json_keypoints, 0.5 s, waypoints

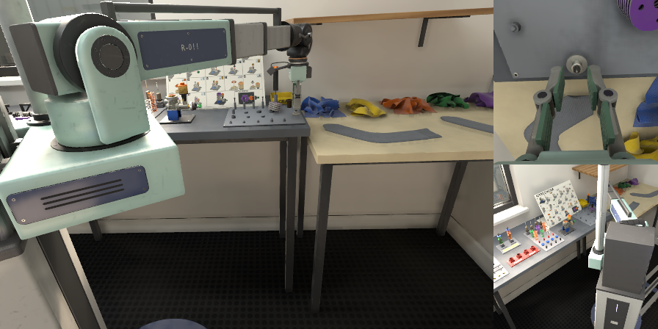R 681 296 901, 0 0 -100, 48 88 0, 26. Base. Camera 68 -543 1161, 39 81 -44, 89 -45 -5
{"arm": {"points": [680.9, 295.8, 1020.8, 669.7, 275.8, 900.7, 691.9, 316.3, 900.8]}, "base": [0.0, 0.0, 0.000]}

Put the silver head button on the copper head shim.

{"arm": {"points": [680.0, 297.5, 1000.1, 669.5, 276.9, 880.1, 691.8, 317.4, 880.1]}}
